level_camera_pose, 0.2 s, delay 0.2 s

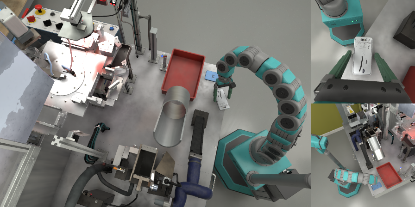R 381 1196 414, 10 87 -49, -98 0 -21, 73. Camera 1215, 0 95 30, 100 0 0
R595799353510587451402500479073

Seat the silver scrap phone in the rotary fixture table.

R595798353510587451402500479074
